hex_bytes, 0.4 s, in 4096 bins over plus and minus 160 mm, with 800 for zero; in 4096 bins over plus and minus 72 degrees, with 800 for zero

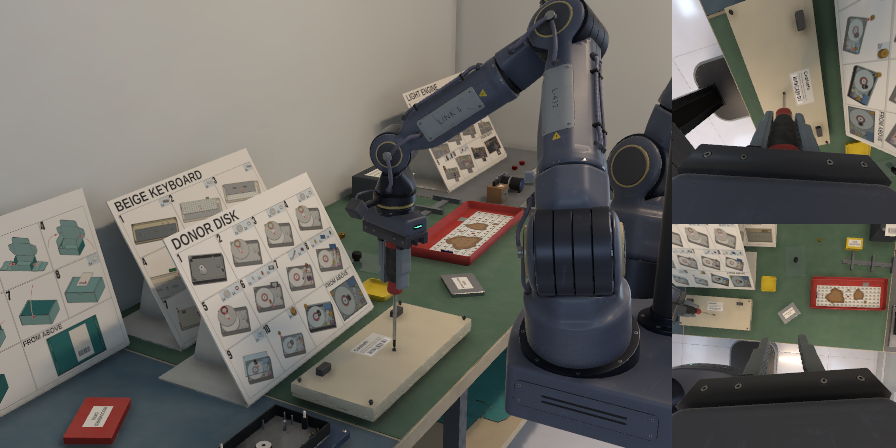R 344 291 1617, -36 92 16, 40 -1 92, 38. L 85 584 1348, 0 100 0, -61 0 79, 29. Base. Camera 754, -1 34 94, 100 2 0

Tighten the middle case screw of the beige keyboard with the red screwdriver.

7FE804800800800800A697FF7FF8568077F85C3FFF800800800
